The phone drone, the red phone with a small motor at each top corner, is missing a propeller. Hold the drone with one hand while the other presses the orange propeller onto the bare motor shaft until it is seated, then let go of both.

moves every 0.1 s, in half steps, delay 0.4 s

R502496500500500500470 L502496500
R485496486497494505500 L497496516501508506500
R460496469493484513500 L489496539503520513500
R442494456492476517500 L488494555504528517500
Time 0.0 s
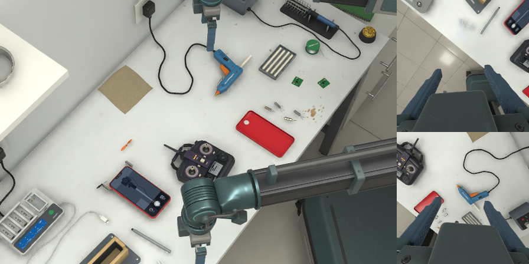C560 R522843514500600500487500599080e546780511 L513843371500600500487500599080e539780376

R437492451492474519500 L485492558506532520500
R437490451491476521500 L485490558505532522500
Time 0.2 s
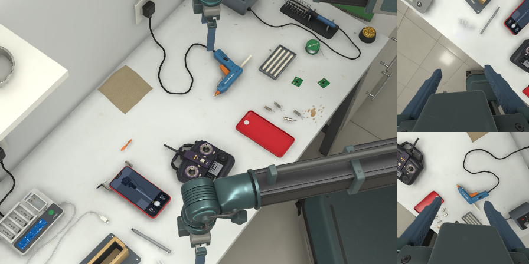C560 R521843514500600500486500599080e546780511 L513843372499600500487499599080e539780376

R439488452489476520500 L485488558505530522500
R439486450490476518500 L485488560505530522500
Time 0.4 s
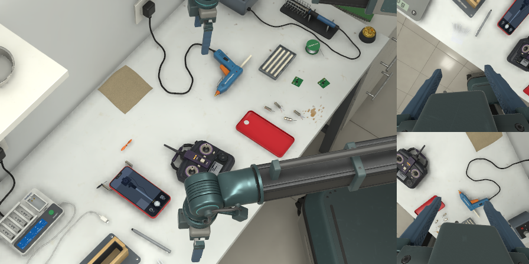C560 R516843510495600497479502598076e545780509 L512843377494600502496498600080e540780379

R439486452492476519500 L485486560504530519500
R439484452491474521500 L485484558504530519500
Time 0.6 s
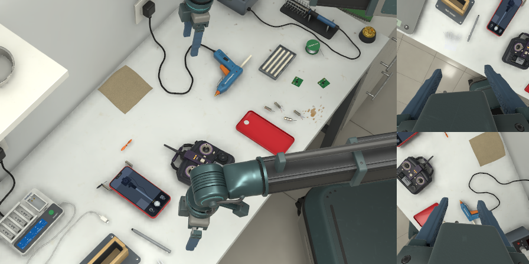C560 R509843505488599493470503595050e542780507 L510843383487599505509496600080e543780383

R439482452489474520500 L485482558506532520500
R439480450490476518500 L487480561505532522500
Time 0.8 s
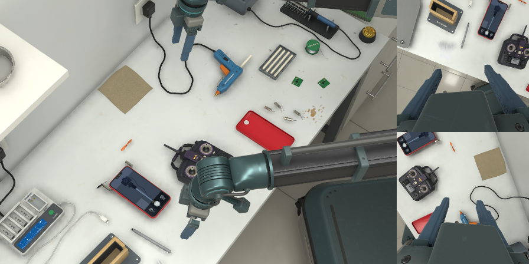C560 R500842498481597487459504591050e537780504 L508841391478597510523495597080e547780388

R439480450490476518500 L487480561505530522500
R448480456492478517500 L488480553504526517500
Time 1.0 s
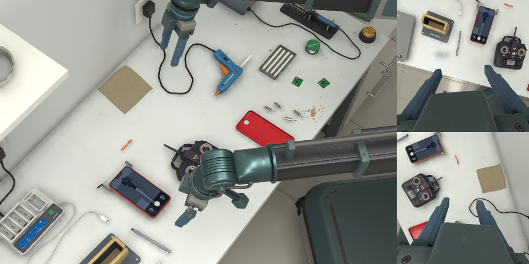C560 R493840493476595482450503587050e534780502 L506840397473595514534496594080e548780391

R462482467495484513500 L491484539503520513500
R478486481496490509500 L497488524502512509500
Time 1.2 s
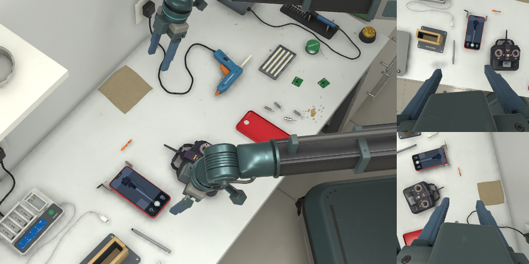C560 R486839488471593476442503582050e530780501 L504839404468593520545497589080e550780394

hold
L502496502502502500500
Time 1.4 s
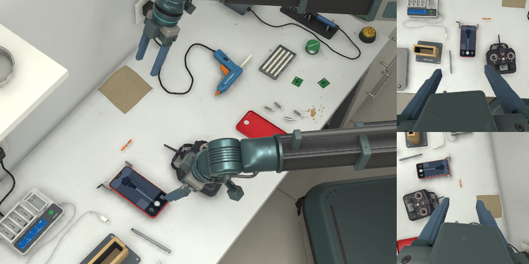C560 R480837483468590471435501576050e526780500 L503837410464590524554499584080e551780396

hold
hold
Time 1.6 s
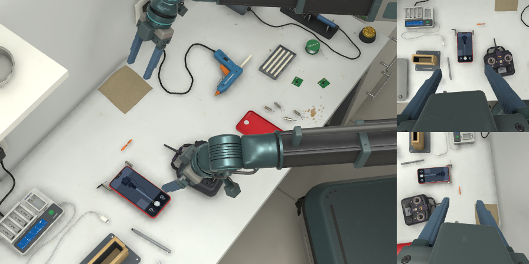C560 R477836481466589468432500573050e524780499 L502836413462589527558500581080e551780398

hold
R487482483490492510480 L498480502510500512500
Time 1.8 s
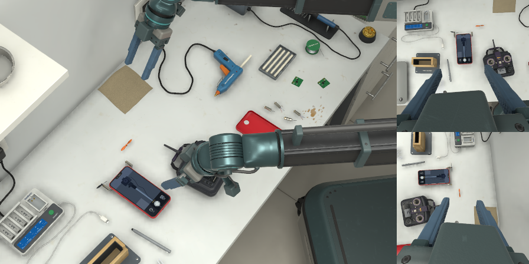C560 R477836481466588468432500573050e524780499 L502836413462588527559500581080e552780398

R475466466480484518500 L494462507517502524500
R470456459474482523500 L492452508522502529500
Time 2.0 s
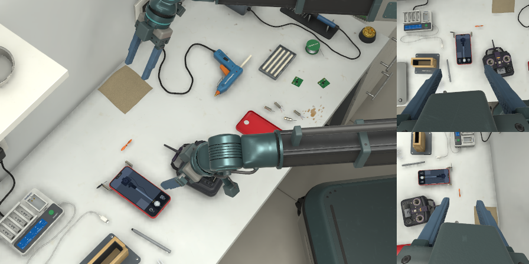C560 R477836481466588468432500573050e524780499 L502836413462588528559500581080e551780397

R470452459474482523500 L492448508522502529500
R477458466480486518500 L492454507517502524500
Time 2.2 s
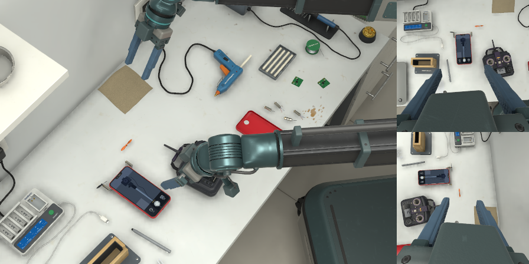C560 R477836480465588467431500573050e524780499 L502835413462588529559500581080e551780397

R485466476485490513500 L497464503513502517500
R492478488 L499478504506502510500
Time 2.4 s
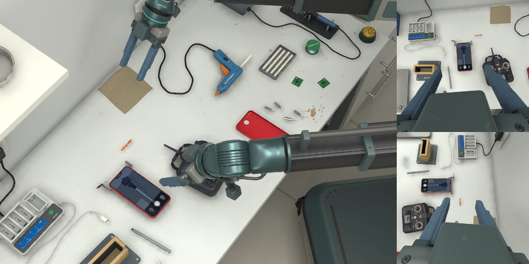C560 R473831475460580455426501567033e523780502 L501830414451579537560500580080e557780394

hold
L502494500
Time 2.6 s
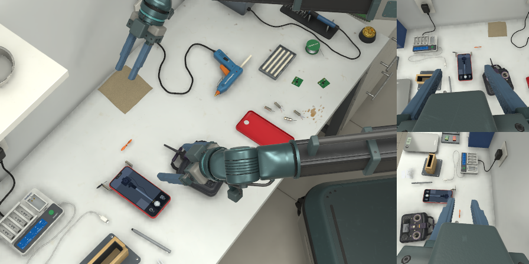C560 R470827471458573447422500562030e521780503 L500825415444571543561500580080e560780391

hold
hold
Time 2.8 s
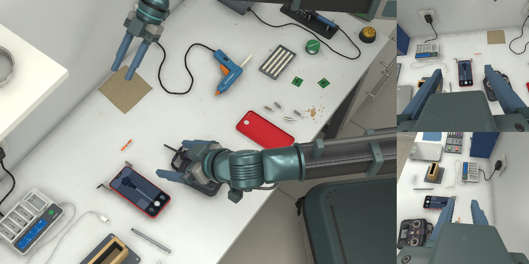C560 R468825470457570443420500561030e521780503 L499823415442568545561500579080e561780390

hold
hold
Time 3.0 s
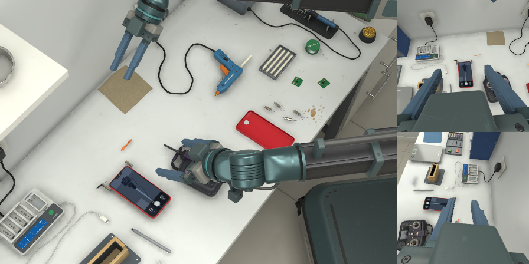C560 R468824470457570443421500561030e520780503 L499823415442568545561500579080e561780391

L504496499
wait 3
R502498498
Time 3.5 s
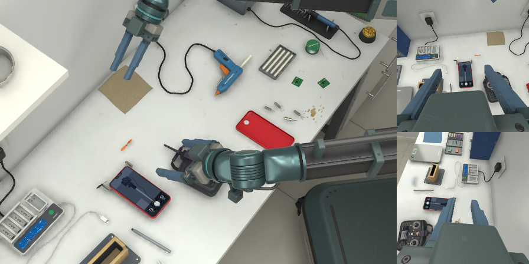C560 R468824470457570443421500561030e521780503 L499823415442568545561500579080e561780390

R502502498e498506500 L502502500e500506500
R502510500e500514502 L502510500e500514500
R502518500e500524502 L502518500e500524500
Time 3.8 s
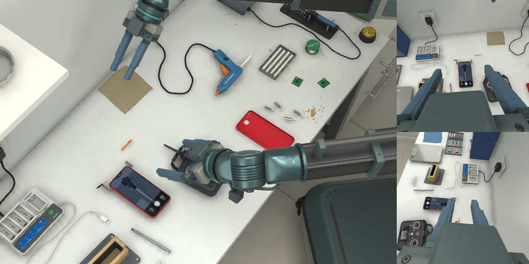C560 R468824470457570443421500561030e521780503 L500823415442568545561500579080e561780390

R502526500e500532502 L502526500e500532500
R502534498e498538500 L502534500e500538500
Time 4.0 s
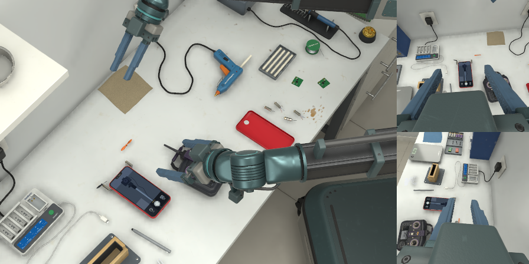C560 R468825470457570443421500561030e521781503 L500823415442568545561500579080e561781390

R502542500e498542500 L502542500e498542502
R502548500e497544497 L502548500e496544501
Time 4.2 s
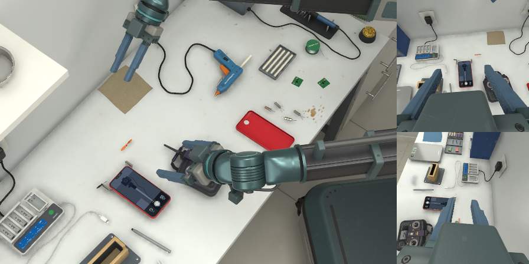C560 R468826470457570443421500561030e521781503 L500825415442568545561500579080e561781390

R502554500e495544495 L502554500e493544503
R502552498e495544497 L502552498e495544503
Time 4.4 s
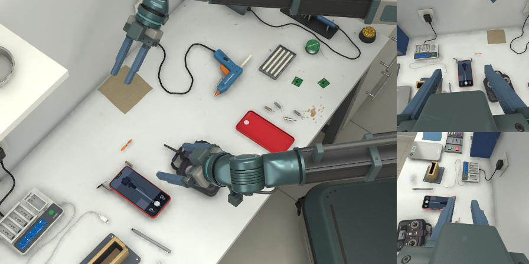C560 R468831470457570443421500561030e521787503 L500829415442568545561500579080e561787390

R502546498e498544500 L502546498e498544500
R502546500e498544500 L502546500e500544500
